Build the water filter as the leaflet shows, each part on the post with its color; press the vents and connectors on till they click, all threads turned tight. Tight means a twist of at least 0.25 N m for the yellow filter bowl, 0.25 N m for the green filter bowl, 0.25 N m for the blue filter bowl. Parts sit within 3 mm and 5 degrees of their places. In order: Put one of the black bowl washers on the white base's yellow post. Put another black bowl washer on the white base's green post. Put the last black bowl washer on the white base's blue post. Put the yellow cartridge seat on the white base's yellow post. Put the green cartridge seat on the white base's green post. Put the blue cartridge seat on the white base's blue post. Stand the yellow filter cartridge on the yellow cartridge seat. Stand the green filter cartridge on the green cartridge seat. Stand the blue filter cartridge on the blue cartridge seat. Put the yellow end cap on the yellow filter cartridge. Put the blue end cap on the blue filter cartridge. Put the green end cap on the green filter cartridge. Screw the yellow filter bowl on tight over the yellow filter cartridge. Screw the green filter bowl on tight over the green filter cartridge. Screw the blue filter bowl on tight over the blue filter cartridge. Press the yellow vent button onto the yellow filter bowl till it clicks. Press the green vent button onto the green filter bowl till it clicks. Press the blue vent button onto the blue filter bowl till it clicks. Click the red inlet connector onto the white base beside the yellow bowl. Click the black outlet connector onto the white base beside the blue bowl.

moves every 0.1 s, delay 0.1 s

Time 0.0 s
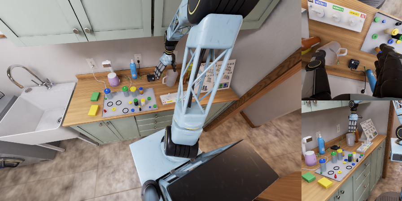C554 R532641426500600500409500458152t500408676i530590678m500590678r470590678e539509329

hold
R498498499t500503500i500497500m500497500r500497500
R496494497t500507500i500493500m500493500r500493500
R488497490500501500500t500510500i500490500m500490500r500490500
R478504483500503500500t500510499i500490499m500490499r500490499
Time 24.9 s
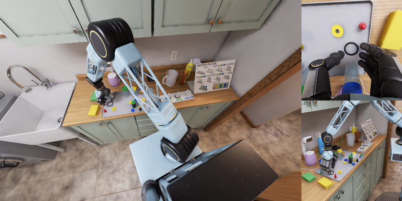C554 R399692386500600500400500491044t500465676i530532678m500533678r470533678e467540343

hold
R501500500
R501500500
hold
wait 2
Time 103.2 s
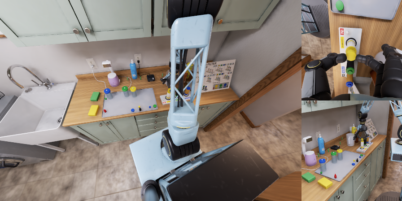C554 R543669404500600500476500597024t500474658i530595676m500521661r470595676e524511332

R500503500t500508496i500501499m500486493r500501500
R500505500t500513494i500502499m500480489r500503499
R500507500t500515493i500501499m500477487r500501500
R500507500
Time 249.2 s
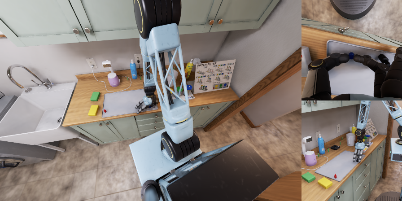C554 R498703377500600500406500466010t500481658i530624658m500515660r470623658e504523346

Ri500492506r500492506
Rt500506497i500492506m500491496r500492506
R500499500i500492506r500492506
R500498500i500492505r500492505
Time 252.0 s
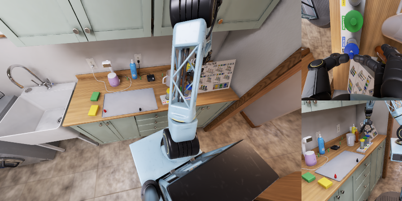C554 R589663415499600500476500597010t500481658i530594676m500514660r470594677e531519347

R499504500
hold
R500500500
hold
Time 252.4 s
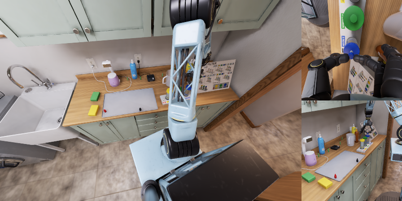C554 R590664415500600500476500597010t500481658i530594676m500514660r470594677e531520349

hold
R499504500
R499509500
R499509501
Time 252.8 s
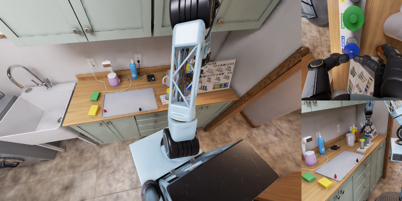C554 R590666415500600500476500597010t500481658i530594676m500514660r470594677e532520350

R499507500e498504506
hold
hold
R500500500
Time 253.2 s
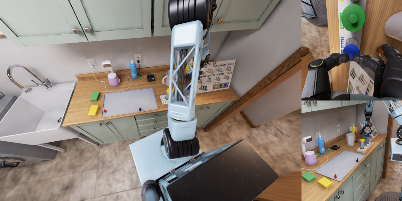C554 R590668415500600500476500597010t500481658i530594676m500514660r470594677e531522352

hold
hold
hold
R500505500t500510494i500503499m500485492r500503499
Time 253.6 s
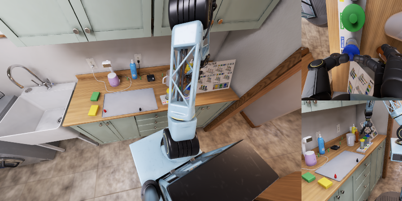C554 R589668415500600500476500597010t500481658i530594676m500514660r470594677e531522352

R500509500t500514492m500480488
R500512500i500501500m500479488r500501499
R499515500r500499500
R499514500m500478487r500498500
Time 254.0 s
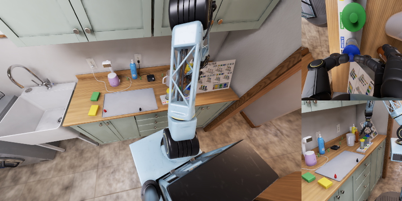C554 R590670416500600500476500597011t500481657i530596675m500515659r470596676e532522353

R499511500i500499501m500478488
R499503500
R499495500
R499494500
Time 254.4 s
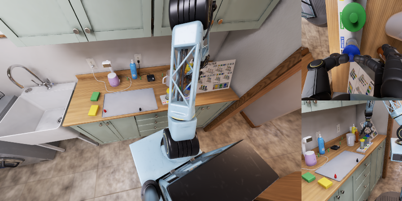C554 R590669415500600500476500597010t500481657i530595676m500514660r470595676e531522353

hold
Rt500516491i500499500m500477485
hold
Rt500512493m500482489
Rt500504498i500501500m500493497
Rt500499500m500500499
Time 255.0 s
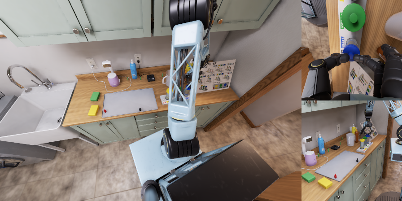C554 R589669415500600500476500597009t500482659i530594677m500514661r470595676e531522352

Rm500501500
Rt500498499
Rm500502500
Rt500497499i500510495m500504499r500510495
Rt500494499i500517490m500507499r500520489
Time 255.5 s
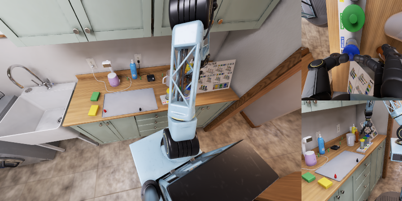C554 R589668415500600500476500597011t500480659i530595677m500515661r470595676e531522352

Rt500496500i500521487r500518490
Rt500498500i500518487r500515490
Ri500513490r500512491
Ri500508493r500510492
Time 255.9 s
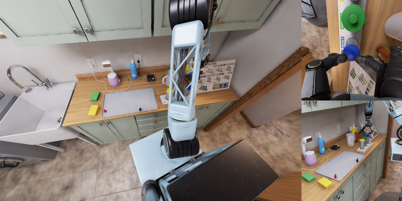C554 R589668415500600500476500597022t500476658i530616664m500521660r470614665e531522352

hold
R500499500r500503497
R499498500
R496492499i500501499r500501499
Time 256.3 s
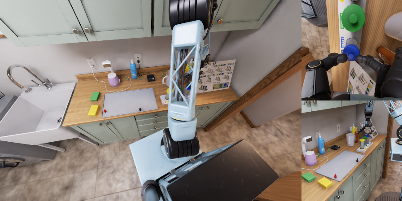C554 R589668415500600500476500597022t500476658i530624658m500522660r470623658e531522351

R488486497500501500500
R470485492500502500500
R453489488500503499500
R441495486499504499500e483484469
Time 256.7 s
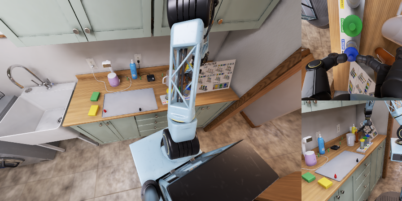C554 R583663413500600500477500597022t500476658i530624657m500522660r470624657e528518346

R436499485499505499500e496484468
R438501486499505499500e495486471
R438502486499505499500e486491477
R437504485499505499500e479495482
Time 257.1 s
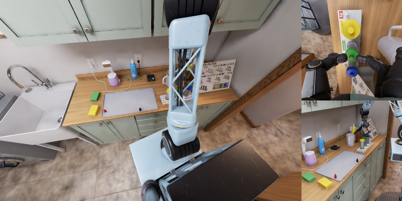C554 R556662407503600499484501599022t500476658i530625657m500522660r470624657e523511332

R438505485500505498500
R439506485500506498500
R439506485499506499500
R437507485499506499500
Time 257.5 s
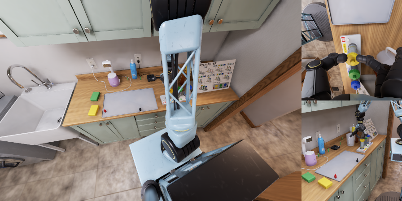C554 R529664400506600499492502600022t500476658i530625657m500522660r470624657e513509324

R437507485499506499500
R436508485500507499500
R435508485500507498500
R435508484500506498500
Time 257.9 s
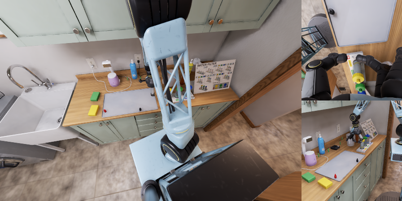C554 R502668393508600497503503600022t500476658i530625657m500522660r470624657e501511320

R435509484499506499500
R436509484500507499500
R437510485500507498500e462514490
R436510484500506498500e461516490
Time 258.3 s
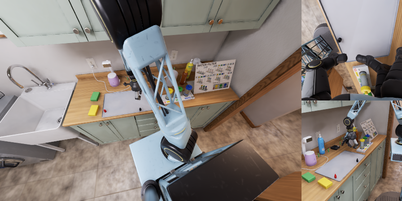C554 R473671385512599496513502599022t500476658i530625657m500522660r470624657e486515316

R435510485500506499500e464516491
R436510485500506499500e465518491
R437510484500506499500e465520490
R436511484500506499500
